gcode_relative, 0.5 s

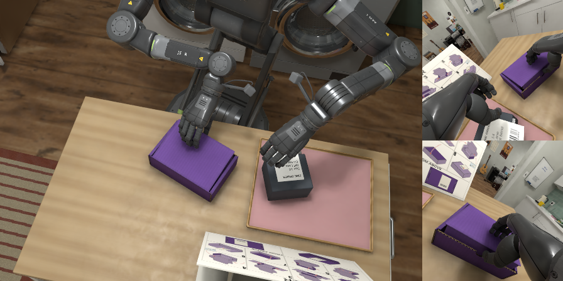R 440 131 910, 27 6 -96, 96 -9 26, 43, tips 15 18 124, 21 76 125, 4 76 125, -13 77 122, -27 79 109. L 420 334 991, 2 -19 -98, -94 34 -9, 30, tips 15 -24 124, 21 -69 125, 4 -69 125, -12 -70 121, -27 -72 109. Base. Camera 985 388 1988, -45 -18 -87, -46 89 5

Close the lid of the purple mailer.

T1 G91 G1 X-7.6 Y0.8 Z-8.2 A-0.6 B1.0 C0.1 S68.8
T1 M100 (thumb) -1.2 -14.1 -0.3
T1 M100 (index) 0.7 12.1 0.0
T1 M100 (middle) -0.2 17.1 -0.2
T1 M100 (ring) 0.0 10.7 0.1
T1 M100 (little) 0.1 8.1 0.0
